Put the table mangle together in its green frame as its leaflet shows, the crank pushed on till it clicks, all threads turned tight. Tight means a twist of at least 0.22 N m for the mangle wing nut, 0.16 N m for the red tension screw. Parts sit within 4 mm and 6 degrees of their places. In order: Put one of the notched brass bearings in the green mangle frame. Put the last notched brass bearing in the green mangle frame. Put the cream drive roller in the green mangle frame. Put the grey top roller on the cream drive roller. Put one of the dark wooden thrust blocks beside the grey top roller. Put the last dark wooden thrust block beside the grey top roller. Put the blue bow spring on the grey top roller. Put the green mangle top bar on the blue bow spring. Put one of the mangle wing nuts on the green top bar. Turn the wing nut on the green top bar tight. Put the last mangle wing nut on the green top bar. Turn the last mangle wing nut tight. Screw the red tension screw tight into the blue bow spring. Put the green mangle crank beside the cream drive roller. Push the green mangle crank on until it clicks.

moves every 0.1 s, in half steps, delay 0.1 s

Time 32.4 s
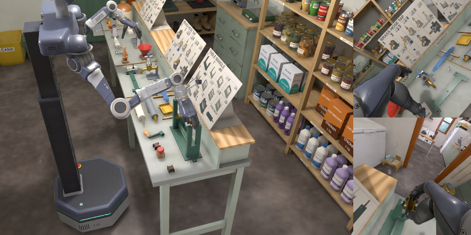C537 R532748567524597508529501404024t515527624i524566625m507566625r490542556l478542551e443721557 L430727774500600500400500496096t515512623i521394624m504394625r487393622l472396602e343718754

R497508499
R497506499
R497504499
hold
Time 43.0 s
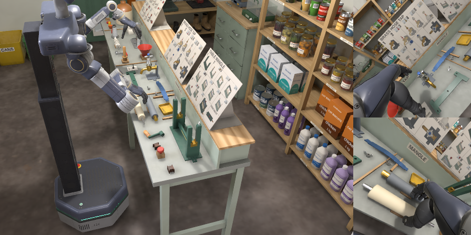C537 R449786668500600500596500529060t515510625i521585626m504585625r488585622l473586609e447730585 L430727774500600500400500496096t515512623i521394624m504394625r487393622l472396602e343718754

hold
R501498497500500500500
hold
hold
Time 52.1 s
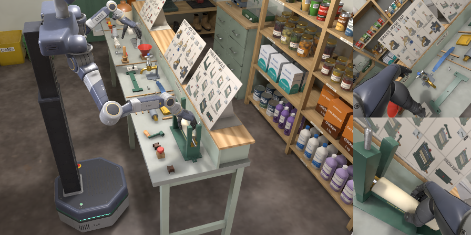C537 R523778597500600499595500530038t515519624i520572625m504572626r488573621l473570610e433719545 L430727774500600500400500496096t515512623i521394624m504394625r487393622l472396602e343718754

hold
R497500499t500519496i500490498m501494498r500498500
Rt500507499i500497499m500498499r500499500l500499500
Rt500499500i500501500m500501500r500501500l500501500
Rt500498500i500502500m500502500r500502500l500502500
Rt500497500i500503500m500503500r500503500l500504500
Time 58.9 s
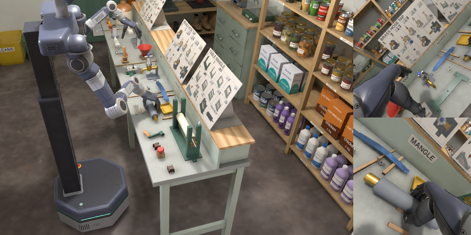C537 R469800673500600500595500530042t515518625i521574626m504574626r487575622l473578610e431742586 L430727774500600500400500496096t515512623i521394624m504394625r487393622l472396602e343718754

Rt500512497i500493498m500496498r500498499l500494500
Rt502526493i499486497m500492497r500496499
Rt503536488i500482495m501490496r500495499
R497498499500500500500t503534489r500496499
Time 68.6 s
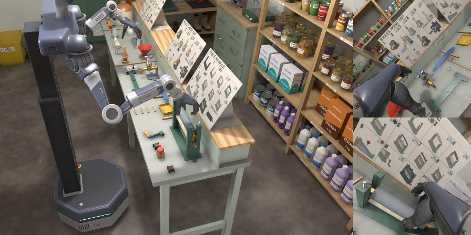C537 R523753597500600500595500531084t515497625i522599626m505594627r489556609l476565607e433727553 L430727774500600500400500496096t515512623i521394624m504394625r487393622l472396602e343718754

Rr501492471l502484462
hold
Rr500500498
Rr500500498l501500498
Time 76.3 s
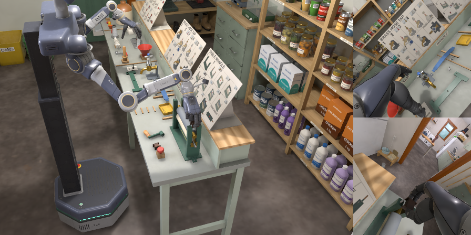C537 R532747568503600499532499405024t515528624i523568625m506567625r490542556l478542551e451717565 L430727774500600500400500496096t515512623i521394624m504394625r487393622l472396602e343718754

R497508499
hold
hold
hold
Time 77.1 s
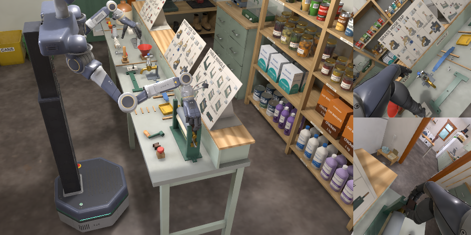C537 R532753568502600498532498405024t514528624i523567625m506567625r490542556l478542551e450719566 L430727774500600500400500496096t515512623i521394624m504394625r487393622l472396602e343718754

R497530499
R497520499
R497510499500500500500
hold
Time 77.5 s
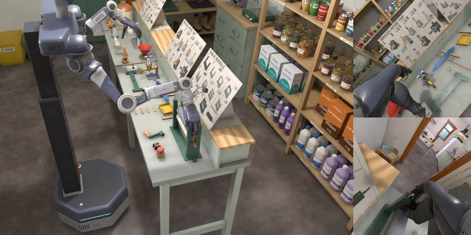C537 R532759568502600498533498405024t514528624i523567625m506567625r490542556l478542551e449721567 L430727774500600500400500496096t515512623i521394624m504394625r487393622l472396602e343718754

hold
hold
Rt500508498i499496499m500495498
Rt500501500i500499500m500499500
Rt500499500i500501500m500501500
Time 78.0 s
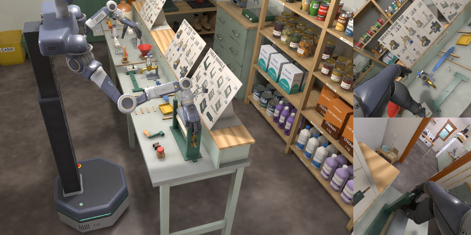C537 R532759568502600498533498405025t514528624i523568625m506567625r490542556l478542551e449721567 L430727774500600500400500496096t515512623i521394624m504394625r487393622l472396602e343718754

Rt500498500i500503500m500503500
Rt500497500i500504500m500504500
Rt500494500i500506500m500506500r500499501l500499501
Ri500504500r501497503
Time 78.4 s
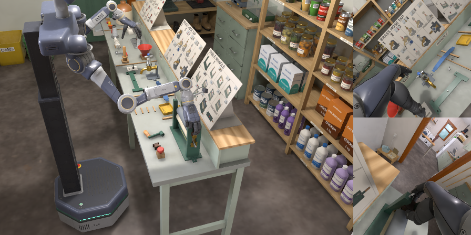C537 R532759568502600498533498405031t514525624i523571625m506571625r490542556l478541551e449721567 L430727774500600500400500496096t515512623i521394624m504394625r487393622l472396602e343718754

Rt501496500r500499506l500499504
Rr500499505
Rl501499506
Rr500500502
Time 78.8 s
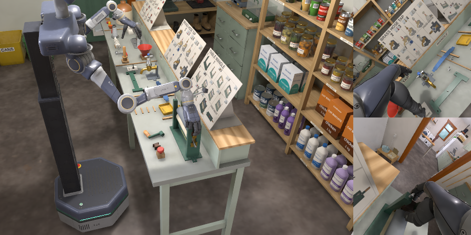C537 R532759568502600498532498405040t515520624i523574625m506575625r490540562l478540555e449721567 L430727774500600500400500496096t515512623i521394624m504394625r487393622l472396602e343718754

Rr500500502l500500503
Rr500500502l500500502
Rr500500502
Rr500500502
R499490498r500500502
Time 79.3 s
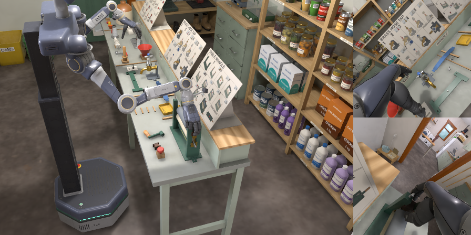C537 R532759568502600498532497405040t515520624i523574625m506575625r490540565l478539559e449721567 L430727774500600500400500496096t515512623i521394624m504394625r487393622l472396602e343718754

R499466498
R497442499l501500500
R496430499e516470490
R491430499500490500500e510474482
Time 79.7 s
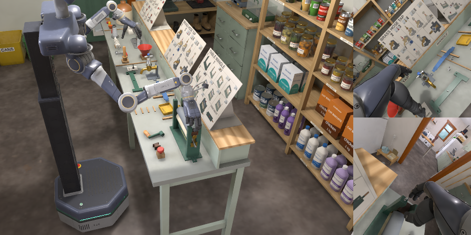C537 R532751568502600498532497405040t515520624i523574625m506575625r490540566l479539559e450719567 L430727774500600500400500496096t515512623i521394624m504394625r487393622l472396602e343718754

R480440497499470503500
R469452496501454502500
R462460494501446502500
R456466494501442502500
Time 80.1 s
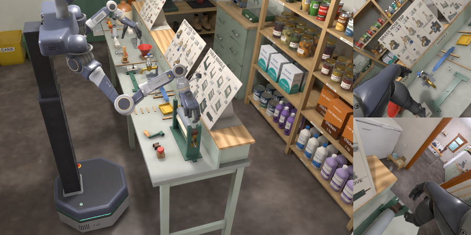C537 R527738567501600498555498417040t515520624i523574625m506575625r490540566l479539559e447717560 L430727774500600500400500496096t515512623i521394624m504394625r487393622l472396602e343718754

R454470495501440502500e447514451
R451472494501440502500
R449476494501440502500
R451478494501440502500
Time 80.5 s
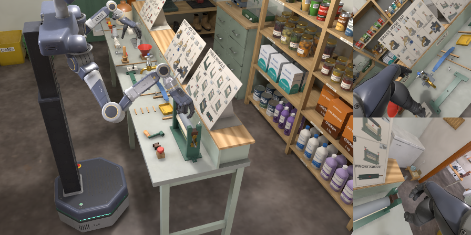C537 R517732566501600498586498450040t515520624i523574625m506575625r490540566l479539559e436721549 L430727774500600500400500496096t515512623i521394624m504394625r487393622l472396602e343718754

R451480494501438502500
R449484494501438502500e452506472
R449486494503440501500e455502475
R451488494503440501500
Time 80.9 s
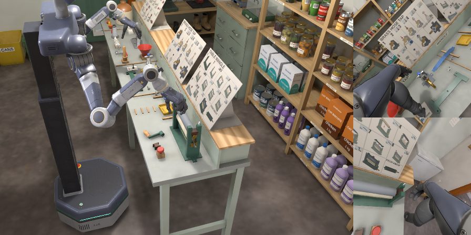C537 R506728565501600499600499494040t515520624i523574625m506575625r490540566l479539559e424724543 L430727774500600500400500496096t515512623i521394624m504394625r487393622l472396602e343718754

R456490494501442502500
R460494495501444502500
R466496495501452502500
R475496496501462502500
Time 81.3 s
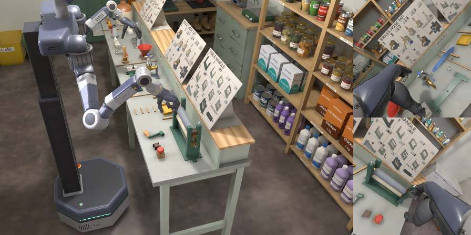C537 R497726565501600499593500537040t515520624i523574625m506575625r490540566l479539559e417724540 L430727774500600500400500496096t515512623i521394624m504394625r487393622l472396602e344718754

R482498496500472500500
R487500498502482499500
hold
R497498499
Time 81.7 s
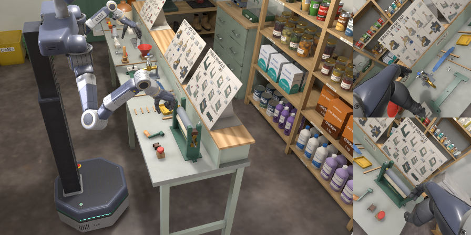C537 R494726564501600500584499553040t515520624i523574625m506575625r490540566l479539559e415724539 L430727774500600500400500496096t515512623i521394624m504394625r487393622l472396602e344718754

hold
hold
B500498500
B502491500
B504480500
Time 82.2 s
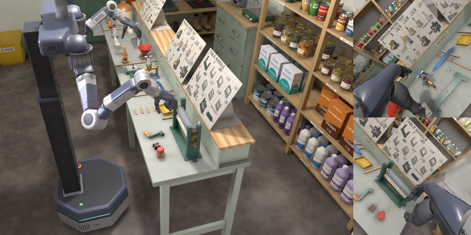C537 R494726564501600500585499553040t515520624i523574625m506575625r490540566l479539559e416724539 L430727774500600500400500496096t515512623i521394624m504394625r487393622l472396602e344718754

B506468500
B509458500
B511449501
B511444501
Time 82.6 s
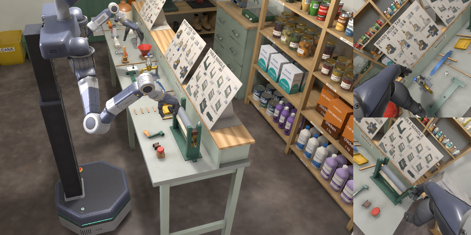C537 R500725553501600500585499553040t515520624i523574625m506575625r490540566l479539559e422724527 L436727763500600500400500496096t515512623i521394624m504394625r487393622l472396602e350718742

B511441501
B512441500
B512443500
B510448500
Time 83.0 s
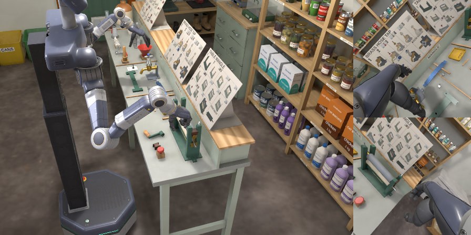C537 R513726529501600500585499553040t515520624i523574625m506575625r490540566l479539559e435724504 L448727739500600500400500496096t515512623i521394624m504394625r487393622l472396602e362718719

B509454501
B507463501
B505474500
B503485500
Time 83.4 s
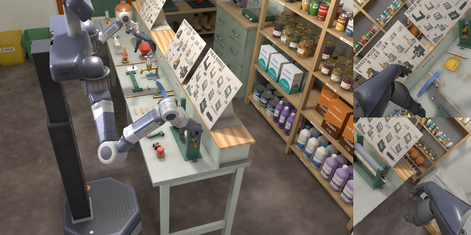C537 R524726510500600501584499554040t515520624i523574625m506575625r490540566l479539559e445724486 L459726720500600500400500496096t515512623i521394624m504394625r487393622l472396602e372718701

hold
hold
hold
hold
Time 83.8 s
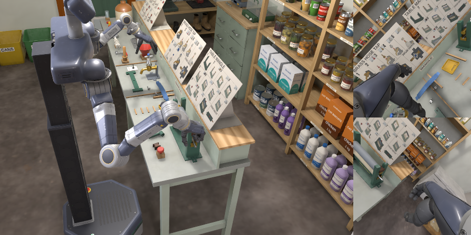C537 R525726508501600500584499554040t515520624i523574625m506575625r490540566l479539559e447724482 L460727718500600500400500496096t515512623i521394624m504394625r487393622l472396602e374718697

hold
hold
Lr500501500
Li501500500m501500500r500518501l500505503
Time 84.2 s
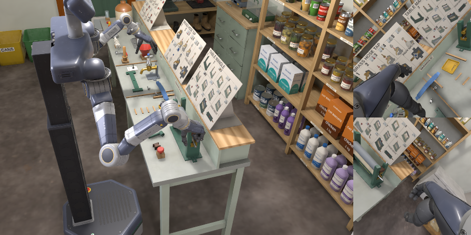C537 R525726508501600500584499554040t515520624i523574625m506575625r490540566l479539559e447724483 L460727718500600500400500496096t515512623i521394624m504394625r487393622l472396602e374718698

Li502500500r500547490l503533506
Li502500500m502500500r502563461l507560489
Lr503544450l507557460
Lr502518458l502530455
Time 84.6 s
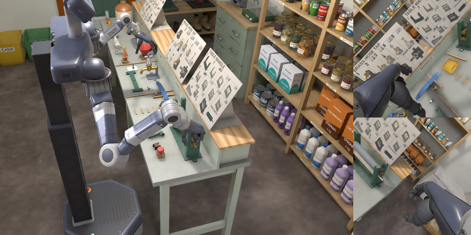C537 R525726508501600500584499554040t515520624i523574625m506575625r490540566l479539559e447724482 L460727718500600500400500496096t515512623i523395624m505394625r488442610l476431608e374718697

Ll501505469
Ll501499489
L497500497t500497501i501506501m500503500r500500497l501500496
L502502476500506500500t500489501i501515501m500512500
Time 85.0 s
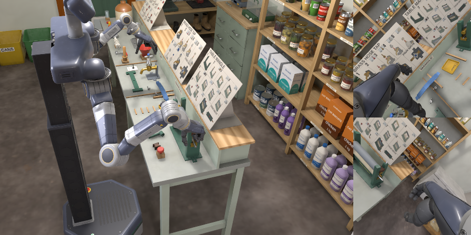C537 R525726508501600500584499554040t515520624i523574625m506575625r490540566l479539559e447724482 L460727718500600500400500496096t515512623i523394624m506394625r490460568l478461561e374718697

L507504449498514501500t500489501i500514501m500512500
L513506417499524503500t500488500i500511500m500512500
L516510395499528503500t500489500i500511500m500512500e516512497
L519516385497528503500t500487500i500511500m500512500e520514495
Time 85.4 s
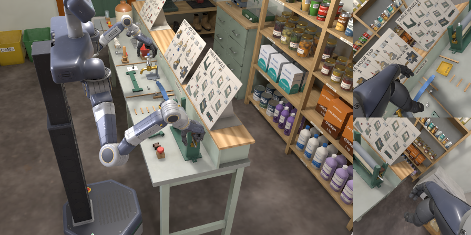C537 R525726508501600500584499554040t515520624i523574625m506575625r490540566l479539559e447724482 L462728707499600499400499507077t515500624i524410626m506406625r490460566l479461560e375720696

L520520381497530503500t500487500i500511500m500512500e525516493
L518526381497528503500t500489500i500505500m500510500e531520491
L518528381497526503500t500497500i500504500m500505500e535522492
L518532381496526501500t500497500m500503500e539520491
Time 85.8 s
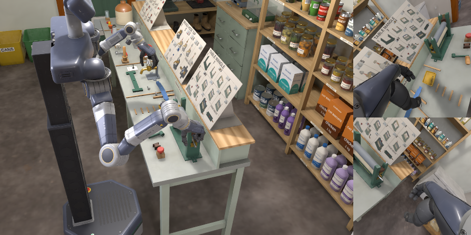C537 R525726508501600500584499554040t515520624i523574625m506575625r490540566l479539559e447724483 L466732681496600499404497528048t515485624i524423626m506421625r490460566l479461560e380724695

L519534383496526501500t500499500i500502500
L519538385496526501500t500490499i499506499m500506499r500500498l500499498
L520542387496524501500t500498500i500501500m500501500r500500499l500500499
L518546388496524501500i500499500r500500501
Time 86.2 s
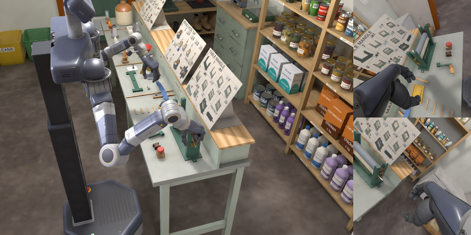C537 R525726508501600500584499554040t515520624i523574625m506575625r490540566l479539559e447724482 L471740655494600497412496547041t515481624i524426625m506425625r490460566l479461560e390729692

L517548390496524501500r500500501l500500501e548518479
L516552393496522499500t500502500e547516477
L516556395496522499500e547518471
L517562397496524499500e549518466
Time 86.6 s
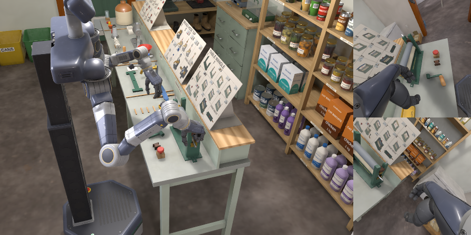C537 R525726508501600500584499554040t515520624i523574625m506575625r490540566l479539559e447724482 L475751630492600496422496562041t515481624i524425625m506425625r490460566l478461560e401733688

L517566399496524499500
L517570403496522499500
L516574406496522499500
L514578413496522499500
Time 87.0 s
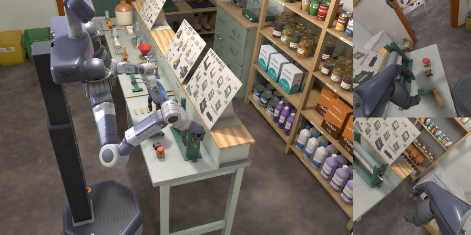C537 R525726508501600500584499554040t515520624i523574625m506575625r490540566l479539559e447724482 L479766607490599495434497575042t515482624i524425625m506425625r490460566l478461560e412737680

L514582419496520499500
L514576430496518499500
L510564444496516499500e538498470
L508546463497512499500
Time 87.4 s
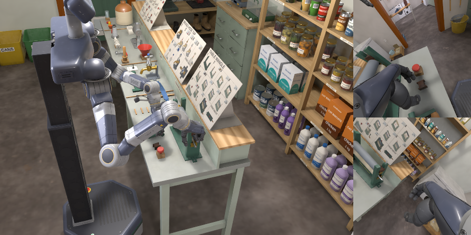C537 R525726508501600500584499554040t515520624i523574625m506575625r490540566l479539559e447724482 L482783589488599495448498585042t515482624i524425625m506425625r490460566l478461560e422739670

L507530476497506499500
L505514490497502499500
L500504500
hold
